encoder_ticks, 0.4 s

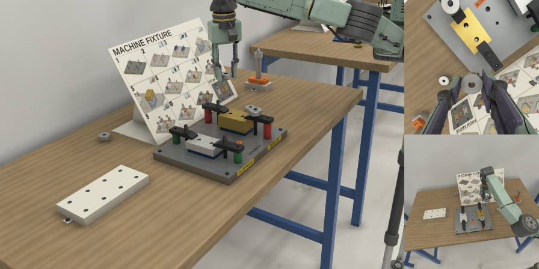R joints -94 112 81 75 70 104 -126, 563 453 168, 0 0 -100, 63 78 0, 34. Torso joints 608. Base. Camera -125 1436 581, 56 -69 -45, -80 -60 -6
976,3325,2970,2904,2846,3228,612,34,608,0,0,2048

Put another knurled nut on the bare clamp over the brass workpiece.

997,3306,3020,2816,2875,3205,414,31,609,0,0,2048
